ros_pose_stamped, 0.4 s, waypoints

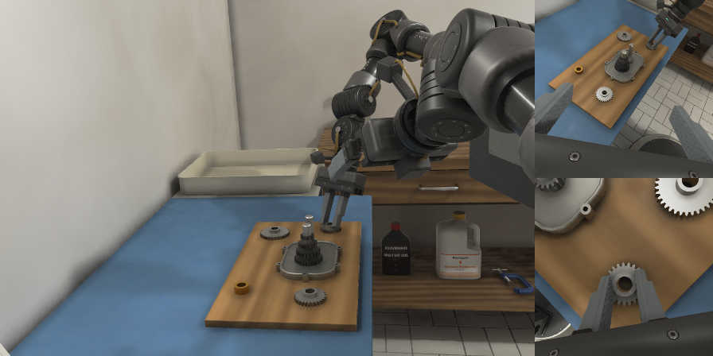R 328 -437 39, 36 26 -90, 59 -81 0, 25. L 383 22 295, 12 -82 -56, -99 -11 -7, 110. Camera 641 731 511, -14 -95 -28, -98 17 -8
right_pose: {position: {x: 0.3283, y: -0.4370, z: 0.0385}, orientation: {x: -0.926, y: -0.300, z: -0.217, w: 0.070}}
right_gripper: {position: 0.0251}
left_pose: {position: {x: 0.3830, y: 0.0218, z: 0.2947}, orientation: {x: 0.647, y: -0.602, z: 0.367, w: 0.291}}
left_gripper: {position: 0.1100}

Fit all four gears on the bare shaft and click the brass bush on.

right_pose: {position: {x: 0.3915, y: -0.3338, z: 0.1432}, orientation: {x: -0.923, y: -0.310, z: -0.216, w: 0.073}}
right_gripper: {position: 0.0000}
left_pose: {position: {x: 0.3829, y: 0.0222, z: 0.2945}, orientation: {x: 0.647, y: -0.602, z: 0.367, w: 0.292}}
